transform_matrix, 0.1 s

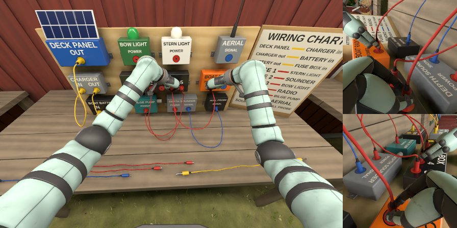R 678 -193 228, 69 -4 -72, 1 100 -5, 2, tips 13 28 105, 14 47 106, 6 38 53. L 669 -5 227, 62 6 -78, -4 100 5, 1, tips 14 -30 104, 13 -50 104, 6 -38 53. Base. Head 0 36. Camera 144 -1 563, 72 0 -69, 0 -100 0
right matrix: -0.721 0.012 0.693 0.678 -0.024 0.999 -0.042 -0.193 -0.693 -0.046 -0.720 0.228; gripper: 0.002; thumb: 0.013 0.028 0.105; index: 0.014 0.047 0.106; middle: 0.006 0.038 0.053
left matrix: -0.784 -0.038 0.620 0.669 0.001 0.998 0.063 -0.005 -0.621 0.050 -0.782 0.227; gripper: 0.001; thumb: 0.014 -0.030 0.104; index: 0.013 -0.050 0.104; middle: 0.006 -0.038 0.053
base: 0.000 0.000 0.000
head: -0.002 0.631

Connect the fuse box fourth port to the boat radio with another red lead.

right matrix: -0.726 0.012 0.688 0.685 0.073 0.996 0.060 -0.196 -0.684 0.094 -0.723 0.225; gripper: 0.000; thumb: 0.016 0.058 0.090; index: 0.020 0.018 0.088
left matrix: -0.782 -0.043 0.622 0.677 -0.088 0.995 -0.042 -0.002 -0.618 -0.088 -0.782 0.223; gripper: 0.000; thumb: 0.015 -0.057 0.091; index: 0.019 -0.024 0.091
head: -0.005 0.628
